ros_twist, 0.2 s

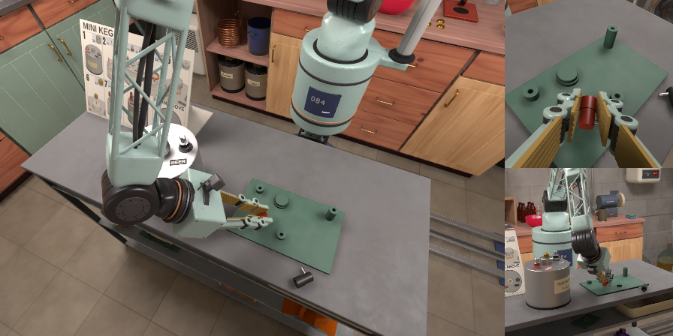R 696 -31 57, -45 57 -69, 78 62 0, 25. Camera 960 50 671, -53 -22 -82, -40 92 1

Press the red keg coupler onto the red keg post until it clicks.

twist: {linear: {x: 0.003, y: -0.018, z: 0.170}, angular: {x: -0.20, y: -0.45, z: -0.03}}
gripper: {position: 0.015}
